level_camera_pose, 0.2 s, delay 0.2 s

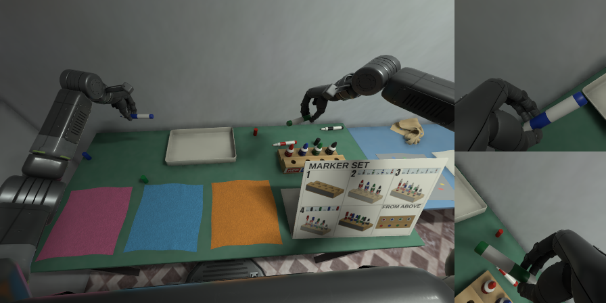R 285 407 478, 0 100 0, -40 0 92, 14, tips 14 29 125, 24 58 125, 6 57 125, -10 43 56, -22 42 51. L -380 456 538, -1 100 0, 6 0 -100, 13, tips 15 -32 125, 25 -60 126, 6 -61 125, -10 -43 56, -22 -42 51. Base. Head -4 52. Camera 680, 0 79 62, 100 0 0
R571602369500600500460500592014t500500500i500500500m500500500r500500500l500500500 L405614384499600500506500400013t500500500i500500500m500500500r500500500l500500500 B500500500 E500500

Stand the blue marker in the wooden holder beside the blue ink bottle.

R572602370500600500460500592000t501516496i499494498m499490495 L405614385500600500506500400001t502484495i498510496m500506498 B500388497
